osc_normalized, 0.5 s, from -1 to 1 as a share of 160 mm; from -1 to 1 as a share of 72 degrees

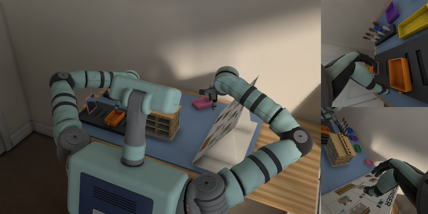R 541 -103 1081, 8 4 -100, 90 42 9, 40, tips 13 13 105, 18 66 106, 3 66 105. L 580 377 909, -27 28 -92, -71 -70 0, 74, tips 13 4 104, 18 -82 105, 3 -83 105. Base. Camera -504 -352 1799, 75 33 -58, 42 -91 2

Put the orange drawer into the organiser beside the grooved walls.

[0.000, 0.002, 0.000, 0.000, 0.000, 0.000, -0.01, 0.000, 0.000, 0.000, 0.000, 0.000, 0.000, 0.000, 0.000, 0.000, -0.086, 0.002, -0.005, -0.009, -0.007, -0.451, -0.85, 0.000, 0.000, 0.000, 0.000, 0.000, 0.000, 0.000, 0.000, 0.000, 0.000, 0.000, 0.000]
